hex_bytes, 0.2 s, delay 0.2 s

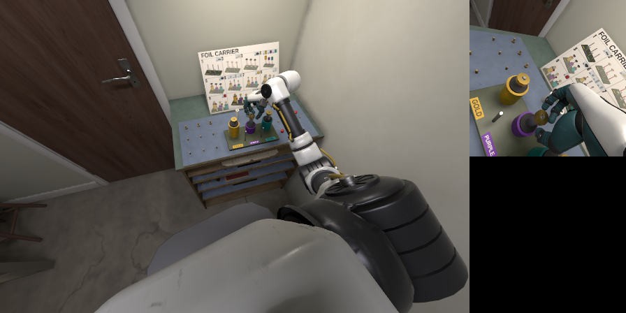R 87 532 546, 1 100 1, -75 0 66, 24, tips 17 25 123, 24 73 125, 5 54 118, -10 42 57, -22 41 52. Base. Camera 672, 0 86 52, 100 0 0

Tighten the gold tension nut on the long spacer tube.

7F78188027FE7FC5E591C8008008008008008007FF7CA7FF8017F18378057FB818800800800
